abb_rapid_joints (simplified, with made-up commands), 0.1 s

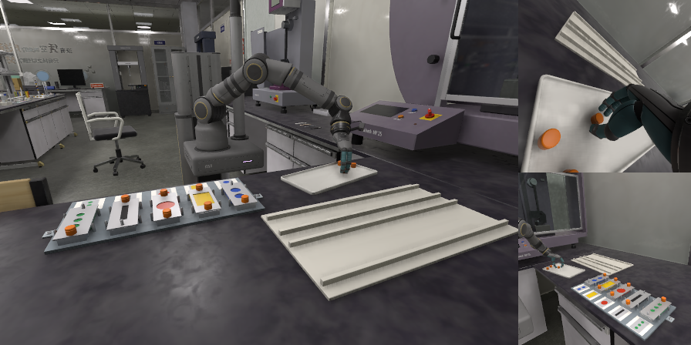R joints -38 49 21 74 117 -68 -68, 483 339 819, 6 -3 -100, 86 -50 7, 26, tips 13 20 104, 18 59 105, 3 59 105. Torso joints 459. Base. Camera 1146 -219 1112, -87 34 -35, 37 93 -1
MoveAbsJ [-37.8,49.1,20.5,74.2,117.0,-68.0,-68.4], v10, fine, tool0;
g_MoveTo 26.4;
Set_thumb [13.2,19.8,104.4];
Set_index [17.6,59.0,105.0];
Set_middle [3.1,58.7,104.8];
Set_torso [459.4];
Set_base [0.0,0.0,0.0];

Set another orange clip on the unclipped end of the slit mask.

MoveAbsJ [-37.8,49.1,20.5,74.4,117.0,-68.0,-68.3], v10, fine, tool0;
g_MoveTo 23.5;
Set_thumb [12.2,22.8,104.4];
Set_index [17.6,57.0,105.0];
Set_middle [3.1,56.7,104.8];
Set_base [0.0,-0.1,0.0];
